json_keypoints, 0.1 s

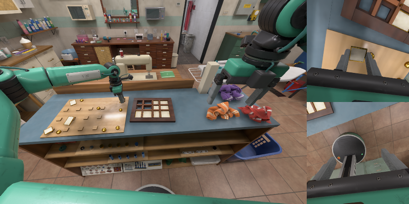R 385 -218 315, 0 0 -100, 0 -100 0, 110. L 638 250 66, -2 -7 -100, -96 -27 4, 38. Base. Camera 138 5 530, 72 5 -69, 6 -100 0
{"right": {"points": [385.3, -218.0, 434.7, 385.1, -153.1, 314.7, 385.0, -283.1, 314.8]}, "left": {"points": [641.1, 257.9, 185.3, 610.5, 241.9, 66.9, 665.9, 257.2, 64.5]}, "base": [0.0, 0.0, 0.000]}

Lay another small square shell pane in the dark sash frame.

{"right": {"points": [385.2, -217.9, 434.7, 385.0, -153.1, 314.6, 385.0, -283.1, 314.8]}, "left": {"points": [653.3, 200.7, 179.5, 625.1, 190.7, 60.2, 678.1, 200.9, 59.1]}, "base": [0.0, 0.1, 0.000]}
